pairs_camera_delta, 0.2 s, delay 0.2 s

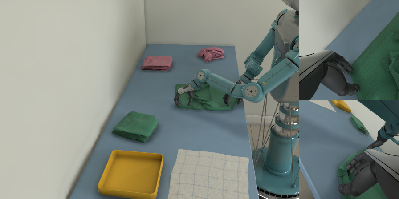R 478 20 1735, 4 86 52, -99 12 -12, 43, tips 15 18 124, 21 76 125, 4 76 125. L 201 23 1767, 4 86 51, 98 7 -20, 39, tips 15 -20 124, 21 -74 125, 4 -74 125. Base. Camera 966, -4 -86 -52

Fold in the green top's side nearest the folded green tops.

R: position x=+5 y=+16 z=+10 rotation rx=+0.0 ry=+0.9 rz=+0.5 grip=+1 thumb thumb_x=+0 thumb_y=+0 thumb_z=+0 index index_x=+0 index_y=+0 index_z=+0 middle middle_x=+0 middle_y=+1 middle_z=+0 | L: position x=+0 y=+11 z=+7 rotation rx=+0.0 ry=+0.0 rz=+0.1 thumb thumb_x=+0 thumb_y=+0 thumb_z=+0 index index_x=+0 index_y=+0 index_z=+0 middle middle_x=+0 middle_y=+0 middle_z=+0 | base forward=+0 left=+0 turn_left=+0.0
